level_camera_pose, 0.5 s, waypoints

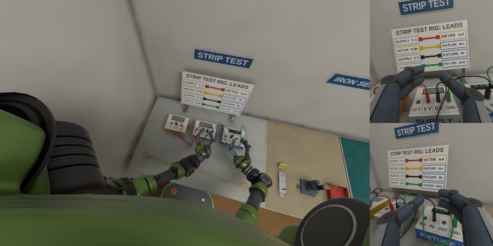R 303 828 307, -3 3 100, 100 -7 3, 28, tips 0 -23 145, 12 22 147, -12 22 147. L 125 828 363, 23 0 97, 95 20 -22, 28, tips 0 23 146, 12 -22 147, -12 -22 147. Base. Camera 1014, 0 89 46, 100 0 0
R576707327497503600600493503028t500500500i500500500m500500500 L531707341523500597595520478028t500500500i500500500m500500500 B500500500

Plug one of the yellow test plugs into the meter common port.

R570700318470525592584460538028t500499500m500501500 L513700355526502596560578482028
